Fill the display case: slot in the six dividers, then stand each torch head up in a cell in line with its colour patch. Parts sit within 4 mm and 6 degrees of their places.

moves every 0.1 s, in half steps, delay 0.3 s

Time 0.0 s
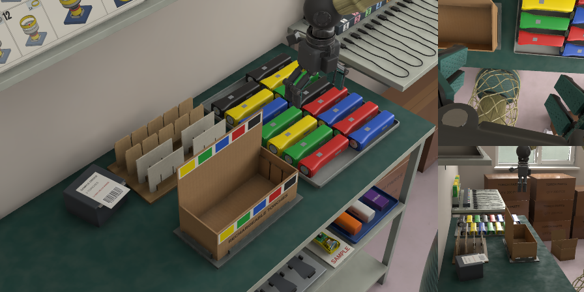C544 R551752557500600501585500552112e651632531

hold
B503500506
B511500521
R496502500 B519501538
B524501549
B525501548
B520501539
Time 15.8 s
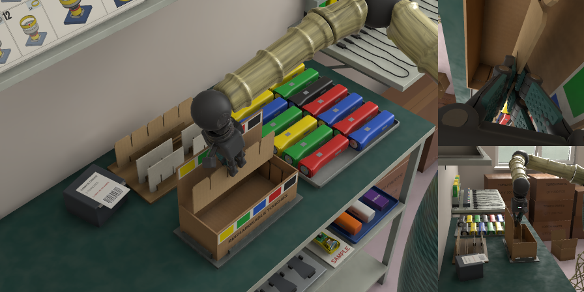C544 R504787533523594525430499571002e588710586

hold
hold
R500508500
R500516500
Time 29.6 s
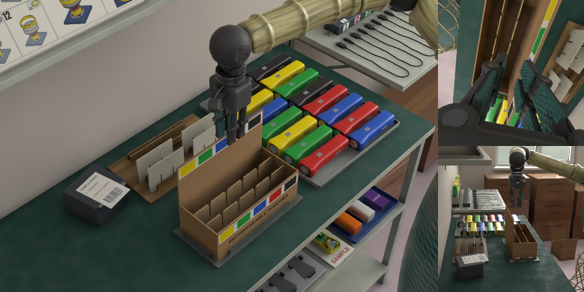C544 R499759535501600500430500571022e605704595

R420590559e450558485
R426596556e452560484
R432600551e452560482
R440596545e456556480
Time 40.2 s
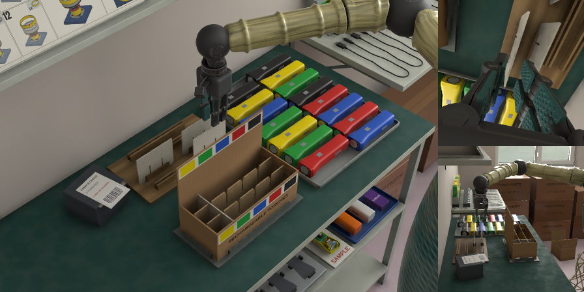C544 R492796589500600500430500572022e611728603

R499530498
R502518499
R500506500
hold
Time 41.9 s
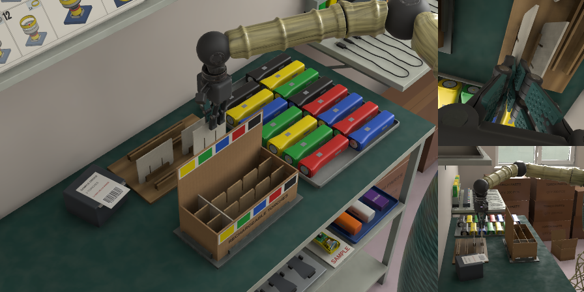C544 R492798589500600500430500572002e611730604

R509392430500526500500e500438487
R510400418502530499500e496440484
R511402416499532498500e493440481
R512404413499534498500e493438479
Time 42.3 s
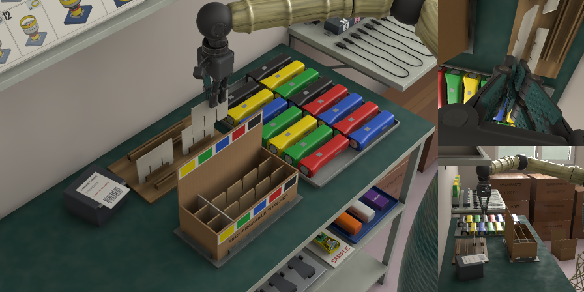C544 R493774582500600500437500578002e612718602

R514408409499536498500e492438475
R520420400499540498500e494442476
R528438389497544499500e497446477
R536464382497548499500e500448478
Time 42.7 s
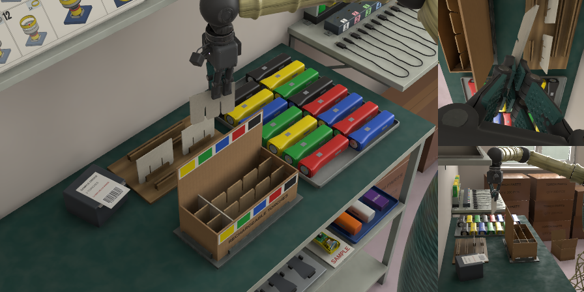C544 R496753564500600501458499591002e611705598

R541488382499550498500e498454479
R538512390499554498500e494466480
R531532408497554499500e492476484
R517560437497554499500e487492489
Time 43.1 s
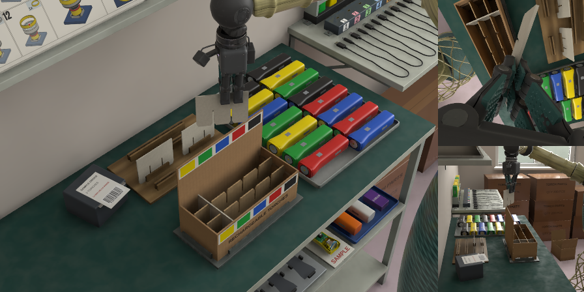C544 R503742540500600501490499600002e611692593

R506578463497552499500e484506495
R499590480500548500500e482518500
R495588489500544500500e480520501
R494588492500542500500e480522501
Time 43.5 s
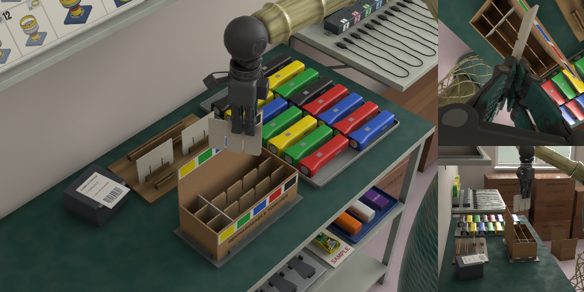C544 R509750523501600501530499595002e609686589

R494584492500542500500e479520499
R495568494500534500500e482518500
R498546496501524502500
R499524498501512502500
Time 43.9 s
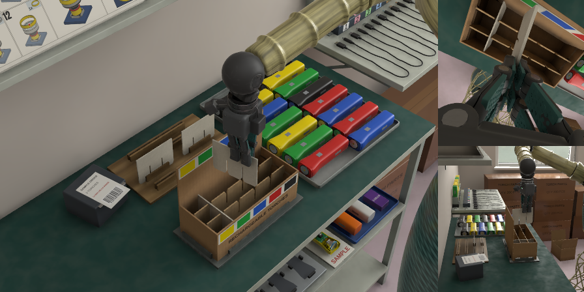C544 R508770521501600500559499580002e605690589

hold
hold
hold
R497506504
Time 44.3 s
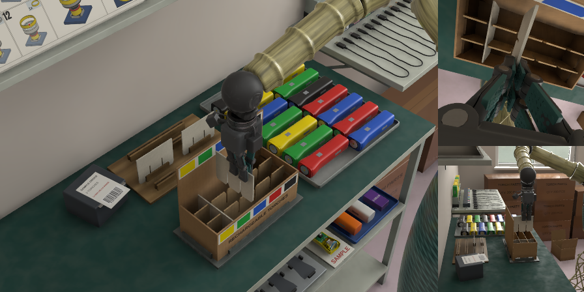C544 R507778521500600501571499570002e602693589

R493516508
R494528505
R496536502e495522507
R499540498e493526508
R500542500e492524506
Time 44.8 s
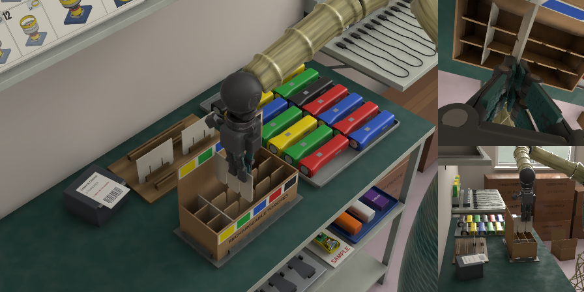C544 R507780521501600501571499571002e601694589

R502550499e491522505
R501558497e489528505
R499560498e487530505
R500560500e489530505
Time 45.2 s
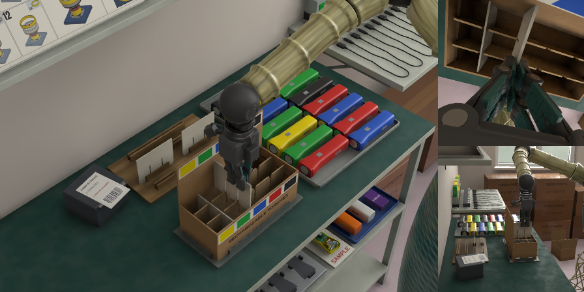C544 R506788522501600501571499571002e599698590

R500552500498500501500
R500538500
R500520500
R499506498501500502510
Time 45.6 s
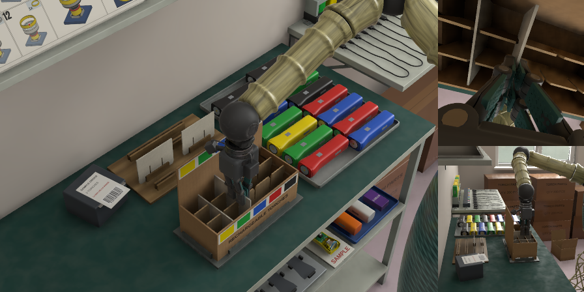C544 R506801522501600501571499571002e596705590

R499500498500500500508
R500500500
hold
hold
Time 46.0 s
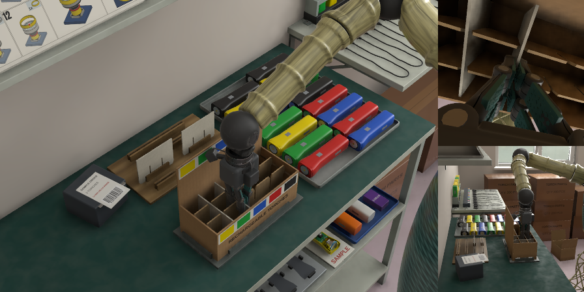C544 R506807522500600500571500571006e595707590

hold
hold
R500482500
R500460500500500500508e508482498
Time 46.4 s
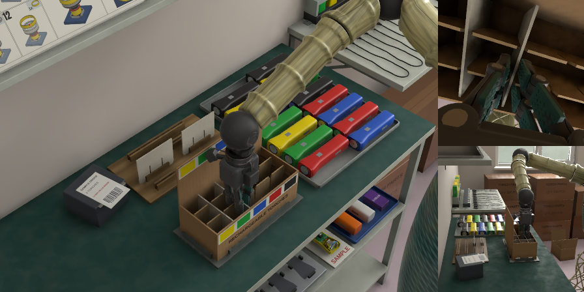C544 R506807522500600500571500571014e595707591

R499426498500498500500e517468498
R500400500500492500500e523456497
R500380500500482500500e527448495
R500376500500472500500e526450493
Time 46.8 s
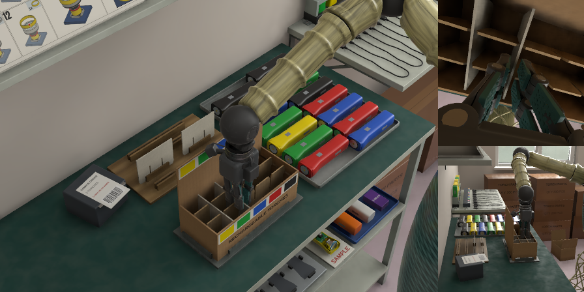C544 R506801522500600500571500571014e596705590

R494378505500464500500e520458492
R483386515502458499500e514468493
R464416534502454499500e500492496
R442448554499450498500e486514498
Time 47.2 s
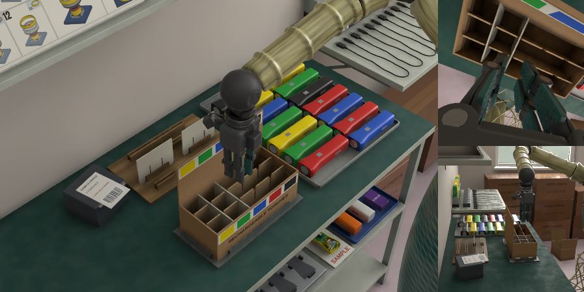C544 R506775522500600500559500581022e602695590

R427482572499446498500e470532499
R420506580500446500500e463542499
R420530577501446502500e459552499
R424548575501446502500e458558497
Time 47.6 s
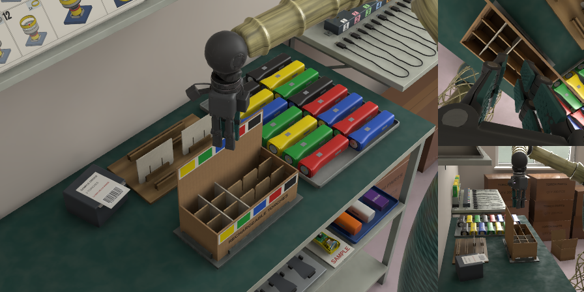C544 R497759530500600500527500596022e602692589

R428568573503446501500e457562495
R428582571503446501500e453568492
R429588568501446502500e454570490
R431590567501446502500e454570485
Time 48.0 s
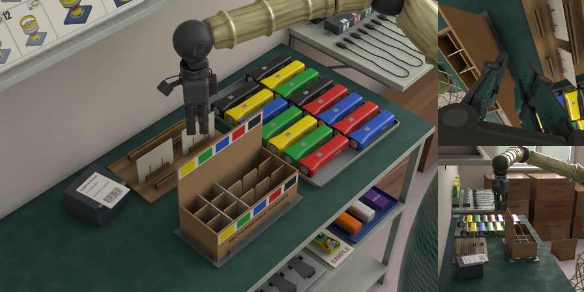C544 R480765547501600499487501599022e594703588

R435590565502448504500e452568482
R439582561502452504500e455560478
R455562543503464501500e464544478
R471540526503478501500e477532485
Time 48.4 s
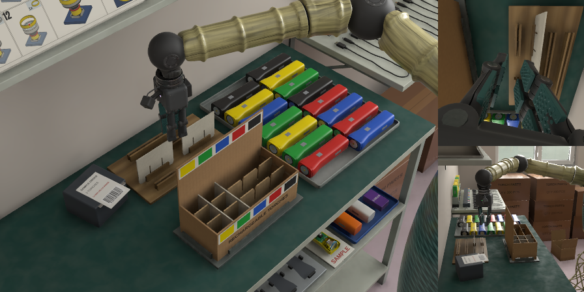C544 R465783561501600499449501586022e584717585

R486520512504488503500
hold
R500502500501500502500
hold
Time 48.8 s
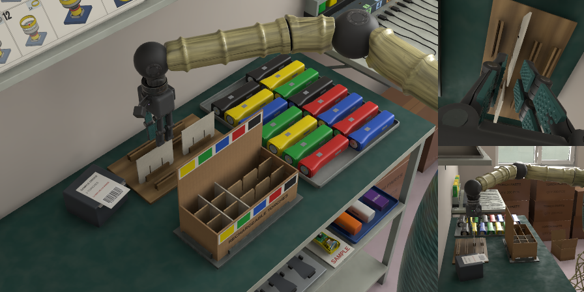C544 R457794570501600500431501572022e576728581

R499502498
R499512498
R500524500
R500538500
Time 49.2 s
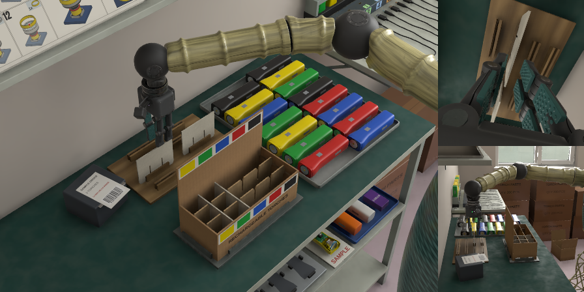C544 R456795570500600500430500572022e576728581

R500546500
R499542498e498528501
R501532497
R502516499
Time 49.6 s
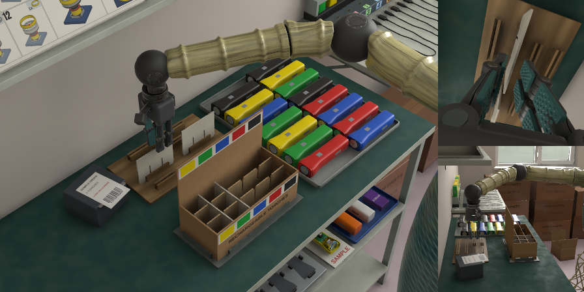C544 R456801570500600500430500572022e575730581

hold
R500498500
R500500500500500500478
hold
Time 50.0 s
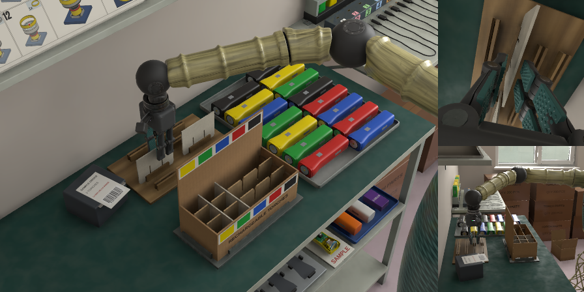C544 R456807570500600500430500572022e575734581

hold
hold
hold
hold
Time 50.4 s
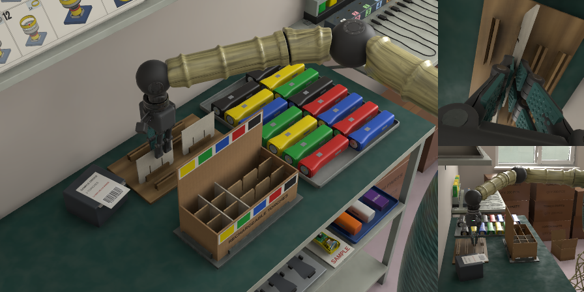C544 R456807570500600500430500572003e575734581

R500484500
R500466500
R500442500
R501428497e504464498
R499412489500504500500e500462496
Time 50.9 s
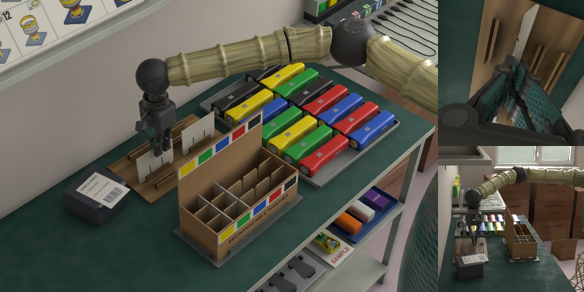C544 R456805570500600500430500572002e575734581

R498408474500508500500e497454490
R496428439500518500500e492456484
R494456404499528498500e484468477
R491476383499534498500e475472470
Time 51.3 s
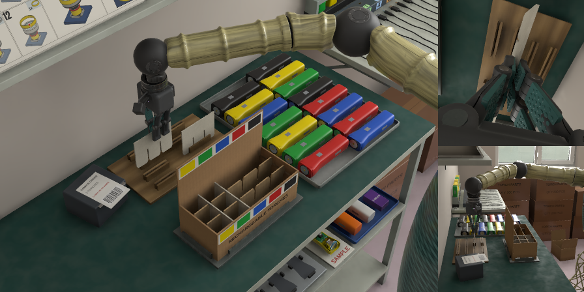C544 R456788568500600500432500573002e576726581

R491482377499538498500e471476465
R493484373500540500500e470478464
R496484374500540500500e471474461
R503486375498542501500e472474463
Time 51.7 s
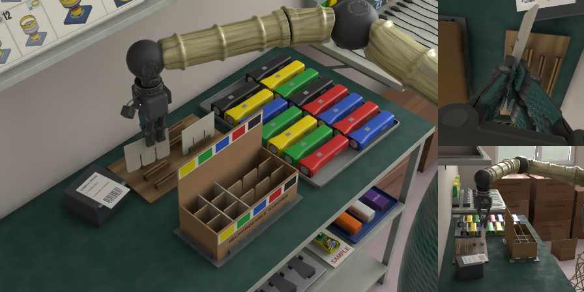C544 R455779548500600501449500586002e573718576

R515488375497546499500e478474466
R533490384497550499500e490468476
R548492397500552500500e500468487
R560494411500554500500e510468497
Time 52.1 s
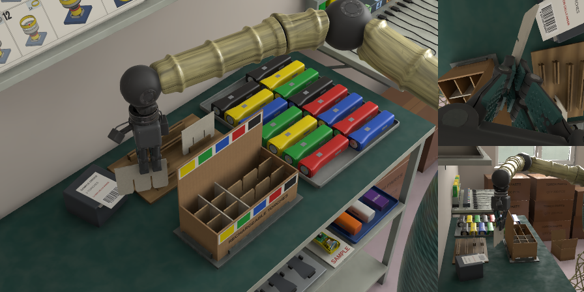C544 R455776521500600501478499597002e567712568

R570498421497554499500e514466502
R577498440497552499500e525462510
R585500463499550498500e535464520
R591500507499542498500e555468541
